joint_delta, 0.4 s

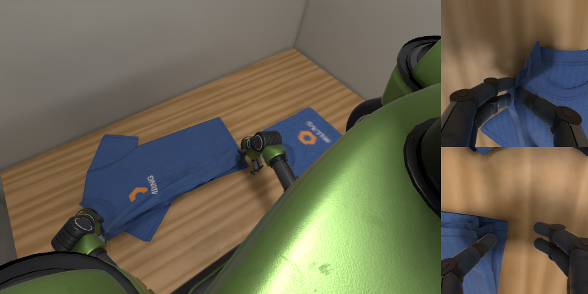R joints 16 -13 103 14 -57 156, 419 -300 859, -8 0 -100, -99 -6 8, 48, tips 0 -33 145, 12 33 147, -12 33 146. L joints 17 -7 100 21 -59 146, 473 302 882, 0 0 -100, 98 -21 0, 0, tips 0 7 142, 12 -9 145, -12 -8 144. Torso joints 757. Base. Camera 59 123 1769, 45 -34 -82, -57 -82 3

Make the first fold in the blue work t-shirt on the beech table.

R480499496480564552487t500507500i500493500m500493500 Lt500478487i500520491m500516492 B500500500
